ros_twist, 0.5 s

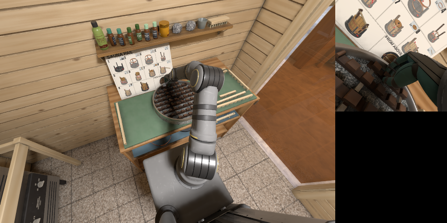R 619 -118 71, 5 -3 -100, 100 2 5, 9, tips 13 27 104, 20 49 105, 6 49 105. Base. Head -22 56. Camera 5 132 721, 51 -21 -83, -37 -93 0

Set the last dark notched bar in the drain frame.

twist: {linear: {x: 0.000, y: 0.000, z: 0.000}, angular: {x: 0.00, y: 0.00, z: 0.00}}
gripper: {position: 0.018}
thumb: {thumb_x: 0.000, thumb_y: -0.014, thumb_z: 0.002}
index: {index_x: 0.000, index_y: 0.010, index_z: 0.001}
middle: {middle_x: 0.000, middle_y: 0.012, middle_z: 0.001}
cmd_vel: {linear: {x: 0.000, y: 0.000}, angular: {z: 0.000}}
head: {pan: 0.00, tilt: 0.00}
